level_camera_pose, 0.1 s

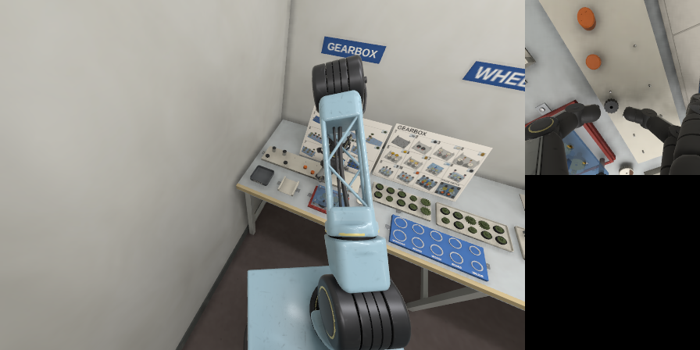R 357 908 720, 3 100 1, 83 -3 56, 35, tips 0 -30 158, 30 125 157, 0 28 160, -30 124 157. Base. Camera 931, 0 78 63, 100 0 0
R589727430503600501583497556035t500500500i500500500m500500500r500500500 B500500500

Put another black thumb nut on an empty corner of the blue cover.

R589730430503600501583497556027t500504500m500495500r500500501
